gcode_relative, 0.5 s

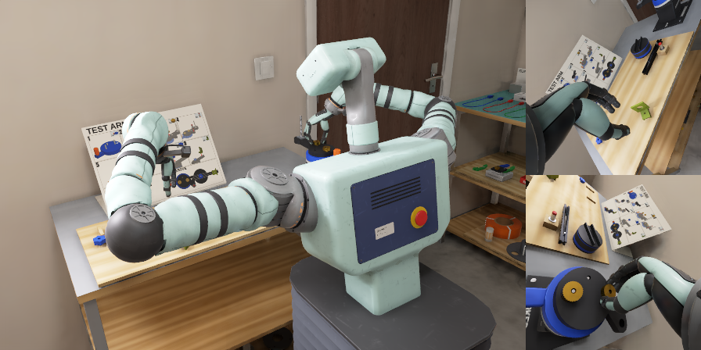R 539 -215 161, 1 0 -100, 63 77 1, 18, tips 12 24 104, 18 54 105, 4 55 104. L 341 359 230, 0 0 -100, -91 42 0, 32, tips 12 -17 105, 20 -62 106, 6 -62 105. Base. Camera -638 628 692, 80 -43 -41, -49 -87 -5

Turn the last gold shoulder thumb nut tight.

T1 G91 G1 X-0.2 Y-0.9 Z-1.1 A-0.7 B0.1 C35.8 S25.4
T1 M100 (thumb) -2.5 -13.5 2.2
T1 M100 (index) 0.3 9.1 1.2
T1 M100 (middle) -0.1 6.0 0.9
T2 G91 G1 X-0.3 Y0.3 Z0.0 A0.0 B0.0 C0.0 S32.8
